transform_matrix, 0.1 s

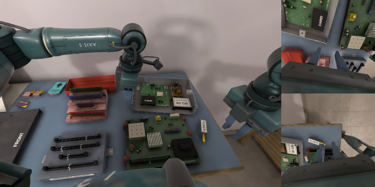R 355 -187 112, 0 0 -100, -85 -53 0, 24. L 427 140 102, -3 12 -99, -98 -20 0, 46. Base. Camera 109 19 437, 70 17 -69, 23 -97 0
right matrix: 0.528 -0.849 0.001 0.355 -0.849 -0.528 0.003 -0.187 -0.002 -0.003 -1.000 0.112; gripper: 0.024
left matrix: 0.203 -0.979 -0.026 0.427 -0.972 -0.204 0.118 0.140 -0.121 0.002 -0.993 0.102; gripper: 0.046
base: 0.000 0.000 0.000

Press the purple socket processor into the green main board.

right matrix: 0.528 -0.849 0.002 0.355 -0.849 -0.528 0.002 -0.187 -0.001 -0.003 -1.000 0.112
left matrix: 0.218 -0.975 -0.039 0.405 -0.962 -0.221 0.159 0.198 -0.164 0.003 -0.986 0.104
